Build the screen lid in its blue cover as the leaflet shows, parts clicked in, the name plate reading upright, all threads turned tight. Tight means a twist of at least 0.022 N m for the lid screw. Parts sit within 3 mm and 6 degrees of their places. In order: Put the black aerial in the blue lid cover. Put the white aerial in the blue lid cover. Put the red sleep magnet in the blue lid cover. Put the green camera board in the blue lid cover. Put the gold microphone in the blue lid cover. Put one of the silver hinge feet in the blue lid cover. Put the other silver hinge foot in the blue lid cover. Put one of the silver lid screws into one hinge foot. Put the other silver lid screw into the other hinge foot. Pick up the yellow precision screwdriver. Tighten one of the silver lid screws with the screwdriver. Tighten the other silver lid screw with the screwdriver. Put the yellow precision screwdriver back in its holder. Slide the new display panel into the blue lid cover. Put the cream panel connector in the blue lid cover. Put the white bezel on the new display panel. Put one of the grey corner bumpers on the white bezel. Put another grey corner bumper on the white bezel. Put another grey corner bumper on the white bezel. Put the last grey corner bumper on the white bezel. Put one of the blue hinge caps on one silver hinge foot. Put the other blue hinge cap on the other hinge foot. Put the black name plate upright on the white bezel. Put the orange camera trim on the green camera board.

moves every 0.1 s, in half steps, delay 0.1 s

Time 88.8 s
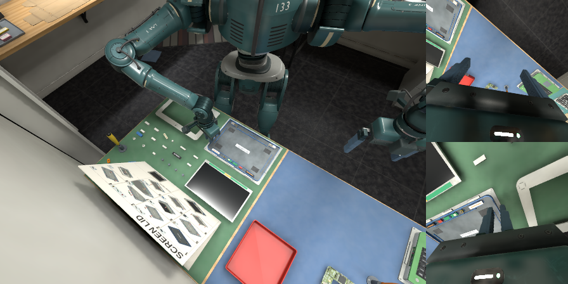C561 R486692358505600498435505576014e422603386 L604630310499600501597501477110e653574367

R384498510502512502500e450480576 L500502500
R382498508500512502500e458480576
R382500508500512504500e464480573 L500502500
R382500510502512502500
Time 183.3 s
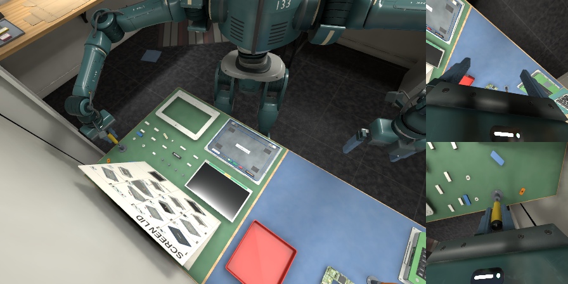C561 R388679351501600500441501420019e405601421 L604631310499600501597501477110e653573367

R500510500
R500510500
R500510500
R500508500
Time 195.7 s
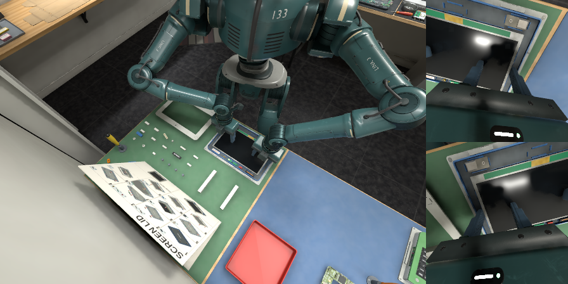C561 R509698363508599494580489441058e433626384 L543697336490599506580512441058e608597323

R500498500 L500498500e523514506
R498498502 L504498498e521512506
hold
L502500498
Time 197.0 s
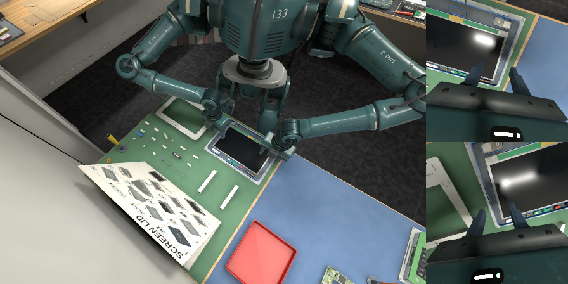C561 R496691364508599493577489437046e422620392 L552685333490599506583511445056e623593328

R378500506506518503500 L610452453498484494500
R378500506506518505500 L609452455497482492500
R380502506504518506500 L609452457499482492500e577504576
R384502506504518506500 L607454455497482492500
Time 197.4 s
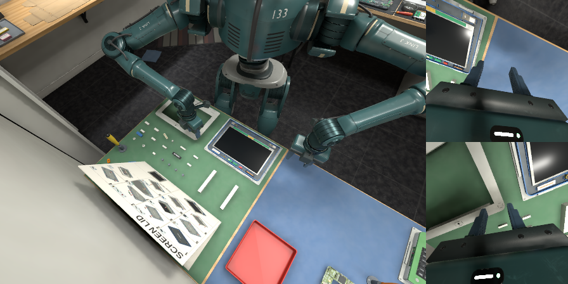C561 R469691365505600497568495427043e410612410 L574674323494600503589507455056e644589343

R390500505504516506500 L603456457497482492500
R406504504504512506500 L589460463498484494500
R426510504502510504500 L572468468498488494500
R448516502502506502500 L554476475500492494500
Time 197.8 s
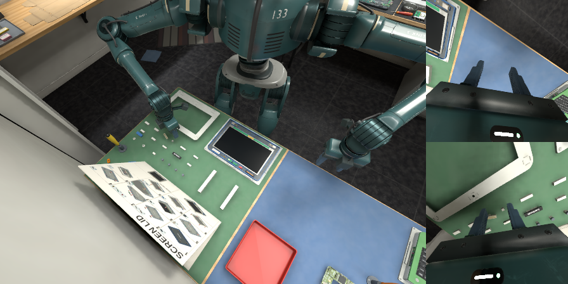C561 R446692366501600500560499420043e405607422 L595664314497600501594503467056e655591358

R468520503 L535484485500494496500
R484514501 L519492492
hold
hold
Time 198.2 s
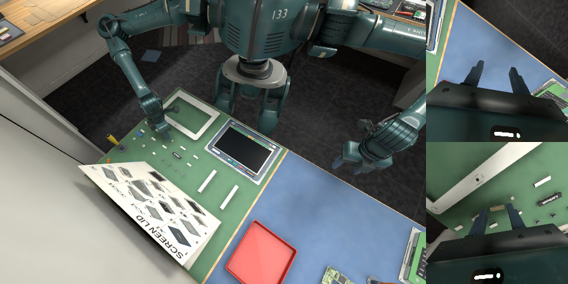C561 R438695366501600501557500418043e405607425 L604660310499600500596501471056e658592361

hold
hold
R502508500
R500516500
R500518500e501500492
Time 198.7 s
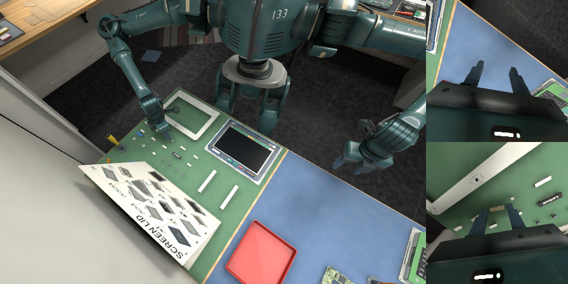C561 R439696366501600501557500418043e405607425 L604660310500600500596500471056e658592361

R500514500
hold
hold
R500500500500500500460
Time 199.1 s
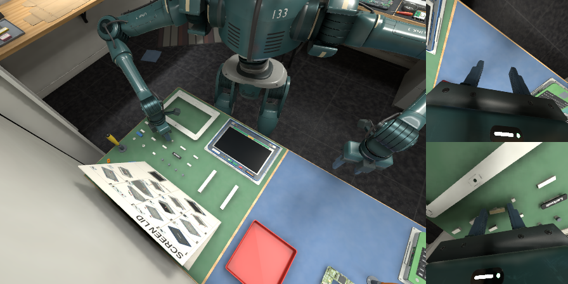C561 R438698366501600501557500418043e405608424 L604660310500600500596500471056e658592361

R500500500500500500460
R500500500500500500462
hold
hold
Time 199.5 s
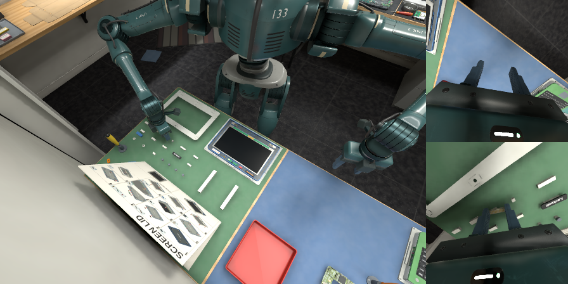C561 R438698366501600501557500418033e405608424 L604660310500600500596500471056e658592361

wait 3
R500492500
R506482500
R532468499500498500500
R564464499500496500500
R596476500500492500500
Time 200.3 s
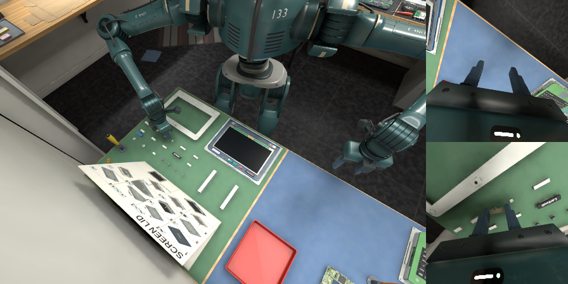C561 R441695366501600501558500418033e405607424 L604660310500600500596500471056e658592361

R616492500500490500500
R626502500500488500500
R626504500500488500500e541532408
R626502500500488498500
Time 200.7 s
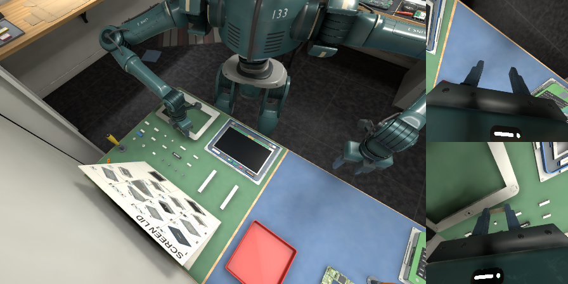C561 R465692366500600501564500423033e409612411 L604660310500600500596500471056e658592361

R626502500500486498500
R628502499500486498500
R628502499500488500500
R626502500500488500500
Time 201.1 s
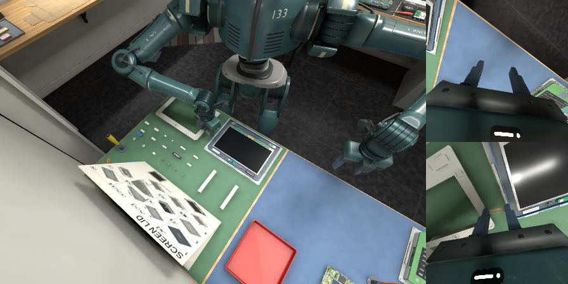C561 R492692366500600501571500429033e423620391 L604660310500600500596500471056e658592361

R626502500500488500500
R622502500500488498500
R618504500500488498500
R600506500498490500500
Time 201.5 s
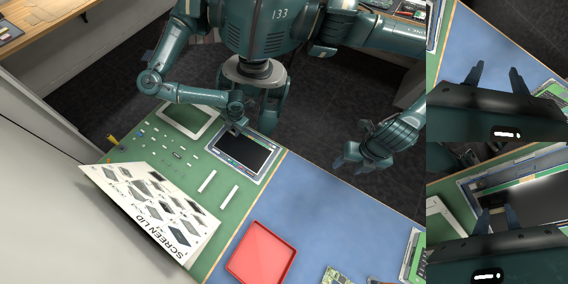C561 R519692366500600501577501436033e445627375 L604660310500600500596500471056e658592361

R580510499498492500500
R556518499500496498500
R532522499
R514514501
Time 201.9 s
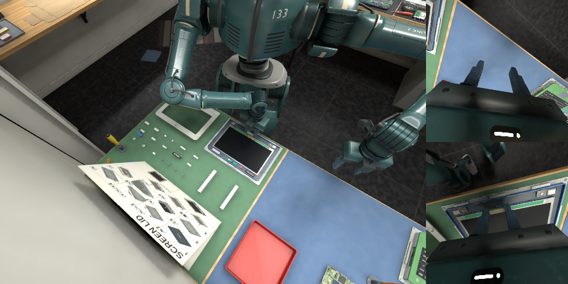C561 R537695366500600501580501440033e462631370 L604660310500600500596500471056e658592361

hold
hold
hold
R500502498
R500504498
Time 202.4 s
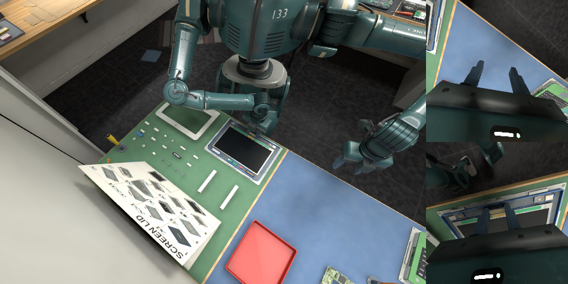C561 R539697366501600501580500440033e464632370 L604660310500600500596500471056e658592361

R500506500
R500506500
R500504500
R500504500
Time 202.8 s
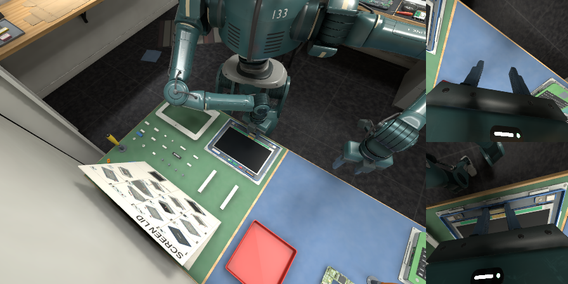C561 R539698366500600501580500440033e464632370 L604660310500600500596500471056e658592361

R500508500
R500510500
R500516500
R500520500
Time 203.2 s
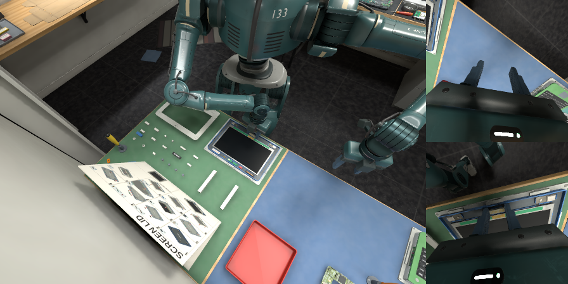C561 R539698366500600500580500440033e464632370 L604660310500600500596500471056e658592361

hold
R500518500500500500500
hold
hold
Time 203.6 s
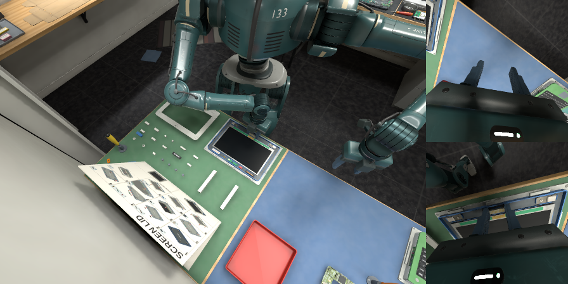C561 R539698366500600500580500441033e464632370 L604660310500600500596500471056e658592361

R500514500 L500500498
R500508500
R500504500
R500500500500500500510
R500498500500500500505
hold
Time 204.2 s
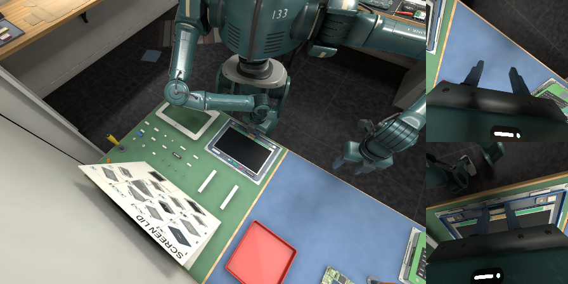C561 R539698366500600500580500441035e464632370 L604660310500600500596500471056e658592361

hold
hold
hold
R500492500
R494484502
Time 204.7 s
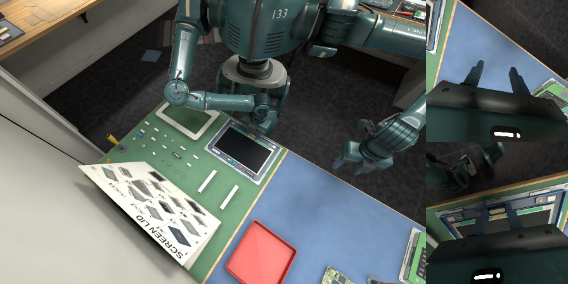C561 R539698366500600500580500441038e464632370 L604660310500600500596500471056e658592361

R467482517504502506500
R435486534509502511500
R409488546511500511500
R394488551511498507496
